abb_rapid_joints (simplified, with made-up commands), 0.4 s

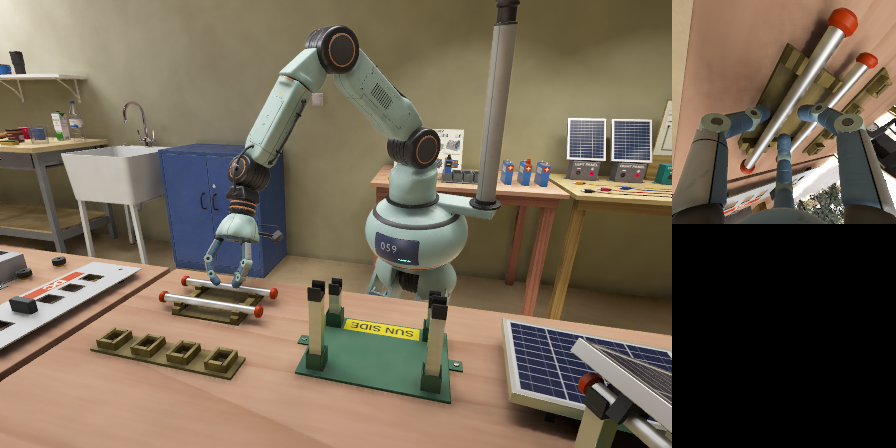R joints 26 37 104 -109 -26 71, 538 -180 39, 46 17 -87, 82 29 49, 37, tips 0 -27 146, 23 13 146, -23 13 147. Torso joints 254. Base. Camera 1002 410 416, -79 -52 -32, -56 83 1
MoveAbsJ [26.1,37.2,103.7,-108.8,-25.7,71.1], v10, fine, tool0;
g_MoveTo 37.0;
Set_thumb [0.0,-26.6,146.4];
Set_index [22.9,13.2,146.4];
Set_middle [-22.9,13.4,146.6];
Set_torso [253.9];
Set_base [0.0,0.0,0.0];

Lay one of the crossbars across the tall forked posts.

MoveAbsJ [25.9,37.8,103.4,-107.9,-25.4,70.3], v20, fine, tool0;
g_MoveTo 28.8;
Set_thumb [0.0,-20.6,146.4];
Set_index [17.9,10.2,146.4];
Set_middle [-17.9,10.4,146.6];
Set_base [0.1,0.0,0.0];
